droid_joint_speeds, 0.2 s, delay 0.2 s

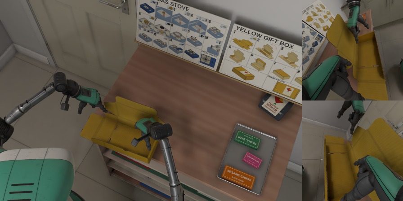R joints 45 36 -33 107 67 -84 -10, 482 -95 113, -12 2 -99, 56 83 -5, 71, tips 15 -12 123, 15 104 124, 6 44 75, -10 40 66, -22 39 60. L joints 50 45 -32 108 77 -84 -14, 482 144 148, -10 -1 -99, -52 85 4, 70, tips 15 12 123, 15 -101 125, 6 -44 75, -10 -40 66, -22 -39 59. Torso joints 242. Base. Camera -6 -404 1437, 44 23 -87, 45 -89 -2

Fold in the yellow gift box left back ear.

[-0.19, -0.04, -0.12, -0.16, -0.15, 0.28, -0.16, 0.26, 0.000, 0.000, 0.000, 0.000, 0.000, 0.000, 0.000, 0.000, 0.000, 0.000, 0.000, 0.000, 0.000, 0.000, 0.000, 0.00, 0.00, 0.00, 0.00, 0.00, 0.00, 0.00, 0.27, 0.000, 0.000, 0.000, 0.000, 0.000, 0.000, 0.000, 0.000, 0.000, 0.000, 0.000, 0.000, 0.000, 0.000, 0.000, 0.000, 0.000, 0.000, 0.00]
